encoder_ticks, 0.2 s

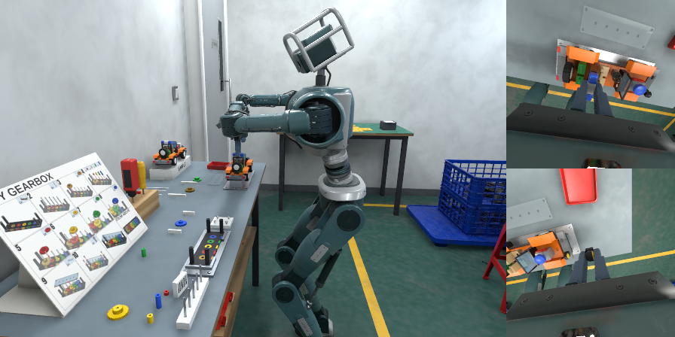R joints 96 80 -93 109 -88 93 -151, 394 -402 967, 0 -1 -100, 1 -100 1, 14. L joints 84 -13 -83 75 -98 96 88, 382 -157 948, 0 0 -100, 1 -100 0, 13. Torso joints 381. Base. Camera 120 1315 1298, 12 -95 -27, -99 -13 -1
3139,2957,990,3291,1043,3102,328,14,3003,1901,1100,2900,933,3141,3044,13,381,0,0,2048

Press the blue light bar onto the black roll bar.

3139,2957,990,3291,1043,3102,328,0,2999,1901,1098,2900,931,3139,3050,0,381,0,0,2048
